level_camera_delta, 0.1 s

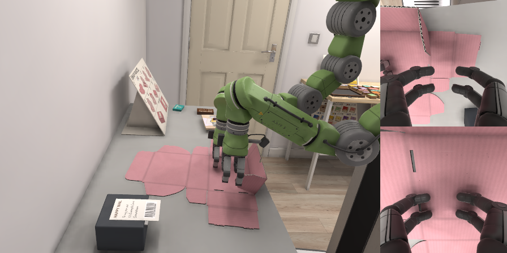R 141 542 908, -1 100 -1, -5 -1 -100, 45, tips 18 -30 131, 18 30 130, -18 30 131, -18 -30 130. L 143 454 687, -1 100 0, -8 0 -100, 36, tips 18 28 132, 18 -23 129, -18 -24 129, -18 24 129. Base. Camera 543, 2 40 92, 100 -6 0

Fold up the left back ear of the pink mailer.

R503515501500500499512t501497502i500510506m500502501r500501502 L460523495500500499508t500501499i500493502m500493502r500507502 B500500500
